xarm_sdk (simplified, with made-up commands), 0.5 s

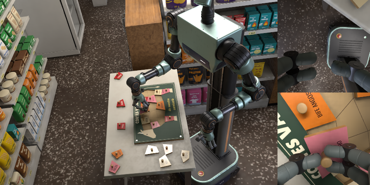R 395 -226 883, -7 16 -99, -58 80 17, 3, tips 0 -11 129, 12 9 130, -12 9 131. L 249 259 899, 0 0 -100, 0 -100 0, 18, tips 0 18 129, 12 -17 131, -12 -17 131. Base. Camera 965 987 2375, -30 -65 -70, -84 52 -12
right.set_servo_cartesian([394.7, -225.7, 883.2, 170.4, 2.1, -144.6])
right.set_gripper_position(21)
right.move_thumb(0.0, -11.2, 129.0)
right.move_index(11.5, 8.7, 130.3)
right.move_middle(-11.5, 9.3, 130.6)
left.set_servo_cartesian([248.7, 258.6, 899.2, -179.8, 0.0, -0.1])
left.set_gripper_position(120)
left.move_thumb(0.0, 18.1, 129.5)
left.move_index(11.5, -16.8, 130.5)
left.move_middle(-11.5, -16.8, 130.5)
base.move(0.0, 0.0, 0.0)

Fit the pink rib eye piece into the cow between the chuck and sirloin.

right.set_servo_cartesian([393.6, -222.3, 861.7, 170.4, 2.2, -144.3])
right.set_gripper_position(9)
right.move_thumb(0.0, -10.1, 128.5)
right.move_index(11.5, 7.9, 129.9)
right.move_middle(-11.5, 8.6, 129.6)
left.set_servo_cartesian([248.8, 258.2, 899.2, -179.8, 0.0, -0.1])
left.set_gripper_position(123)
left.move_thumb(0.0, 18.0, 129.4)
left.move_index(11.5, -17.1, 130.7)
left.move_middle(-11.5, -17.1, 130.7)
